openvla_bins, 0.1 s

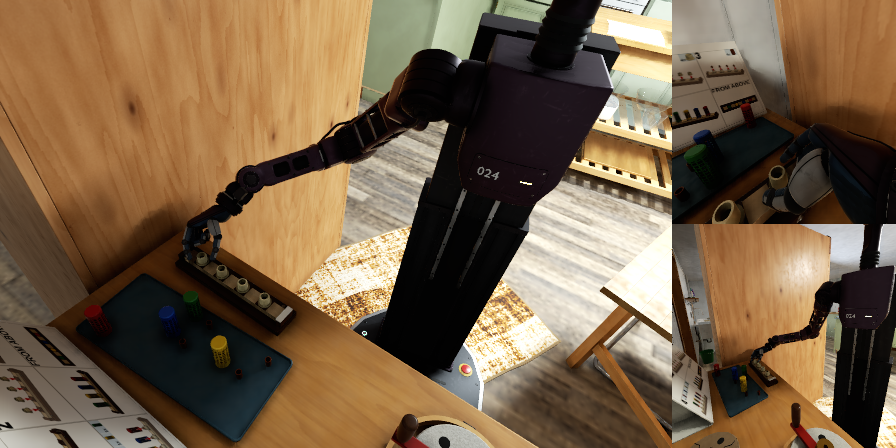R -298 68 890, -3 99 -10, -100 -4 -8, 24, tips 12 13 105, 13 62 105, 5 38 55, -9 35 48, -18 35 44. Base. Camera 739, 8 -72 -69

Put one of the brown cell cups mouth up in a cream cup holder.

131 127 123 130 127 127 86 128 128 128 129 127 128 128 129 130 128 127 127 129 127 129 128 128 128
